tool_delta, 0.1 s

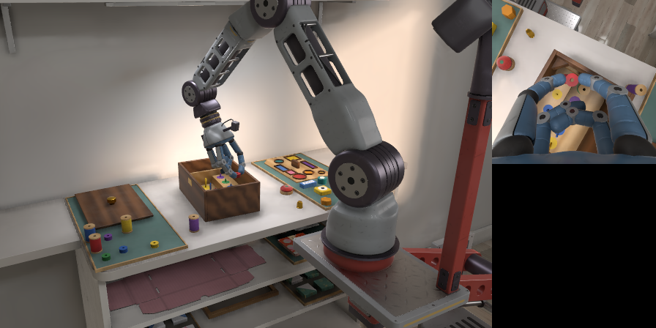R -41 486 1217, 36 89 -26, -57 -1 -82, 18, tips 18 -19 147, 18 14 147, -18 -20 97, -18 9 126. Base. Camera 601, 0 35 94, 100 0 0

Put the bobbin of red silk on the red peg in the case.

R501486507505503494498t500501499i500499500m500498500r500505496 B500500500
